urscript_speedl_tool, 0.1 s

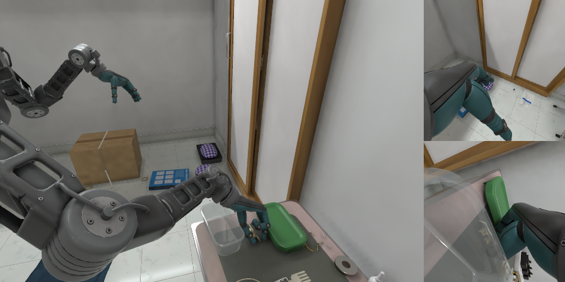R 129 555 423, 24 77 -59, 93 1 38, 10, tips 15 29 125, 15 64 125, 6 43 74, -10 40 66. L -365 264 880, 35 85 -40, -53 -17 -83, 96, tips 15 12 123, 21 -106 124, 4 -106 125, -13 -107 122. Base. Camera 572, -1 47 88, 100 2 0

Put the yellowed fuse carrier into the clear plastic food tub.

speedl(in_tool([0.000, 0.000, 0.000, 0.00, 0.00, 0.00]), a=5) # right
rq_move(243) # right
set_thumb([0.000, 0.063, -0.002]) # right
set_index([0.000, -0.044, 0.004]) # right
set_middle([0.000, 0.000, 0.000]) # right
set_ring([0.000, 0.000, 0.000]) # right
speedl(in_tool([0.000, 0.000, 0.000, 0.00, 0.00, 0.00]), a=5) # left
rq_move(0) # left
set_thumb([0.000, 0.000, 0.000]) # left
set_index([0.000, 0.000, 0.000]) # left
set_middle([0.000, 0.000, 0.000]) # left
set_ring([0.000, 0.000, 0.000]) # left
set_base([0.000, 0.000, 0.00])
